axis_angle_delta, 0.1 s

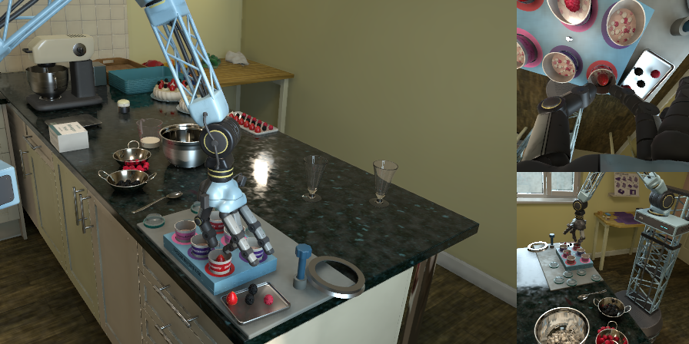R 549 -316 127, -1 -3 -100, 5 -100 3, 21, tips 0 -23 175, 30 124 157, 0 21 178, -30 123 158. Camera -228 -998 782, 73 55 -41, 61 -79 5

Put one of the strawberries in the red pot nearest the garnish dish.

position: 0.0 -0.2 -1.2; gripper: 1.3; thumb: 0.0 0.4 0.0; index: 0.0 0.1 0.0; middle: 0.0 -0.4 0.0; ring: 0.0 0.1 -0.1
